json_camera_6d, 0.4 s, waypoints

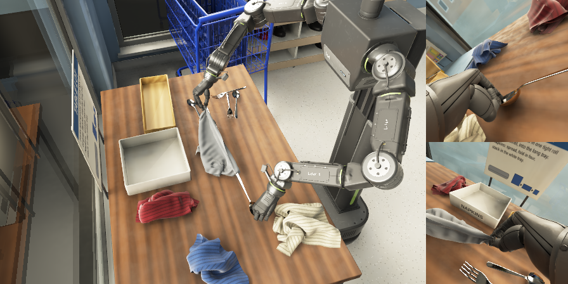R -40 -145 1464, 13 87 47, -94 25 -21, 0, tips 14 34 105, 18 44 106, 3 38 106, -11 38 102, -23 40 92. L 157 260 1238, -9 67 73, 65 -52 56, 0, tips 18 -37 67, 15 -40 104, 5 -36 62, -9 -34 55, -19 -33 50. Base. Camera 1906, -3 -67 -74
{"right": {"position": [-0.040, -0.145, 1.464], "rotation": [0.302, 0.414, -0.859, -0.945, 0.252, -0.211], "gripper": 0.000, "thumb": [0.014, 0.034, 0.105], "index": [0.018, 0.044, 0.106], "middle": [0.003, 0.038, 0.106], "ring": [-0.011, 0.038, 0.102], "little": [-0.023, 0.040, 0.092]}, "left": {"position": [0.157, 0.260, 1.238], "rotation": [-0.755, -0.528, 0.389, 0.649, -0.517, 0.558], "gripper": 0.000, "thumb": [0.018, -0.037, 0.067], "index": [0.015, -0.040, 0.104], "middle": [0.005, -0.036, 0.062], "ring": [-0.009, -0.034, 0.055], "little": [-0.019, -0.033, 0.050]}, "base": [0.000, 0.000, 0.000]}

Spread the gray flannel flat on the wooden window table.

{"right": {"position": [-0.041, -0.146, 1.465], "rotation": [0.300, 0.416, -0.859, -0.945, 0.252, -0.209], "gripper": 0.000, "thumb": [0.018, 0.070, 0.083], "index": [0.015, 0.022, 0.095], "middle": [0.005, 0.028, 0.099], "ring": [-0.011, 0.039, 0.102], "little": [-0.023, 0.040, 0.092]}, "left": {"position": [0.160, 0.281, 1.226], "rotation": [-0.757, -0.522, 0.392, 0.647, -0.520, 0.557], "gripper": 0.000, "thumb": [0.018, -0.038, 0.068], "index": [0.011, -0.054, 0.107], "middle": [0.005, -0.036, 0.062], "ring": [-0.009, -0.034, 0.055], "little": [-0.018, -0.033, 0.050]}, "base": [0.000, 0.000, 0.000]}
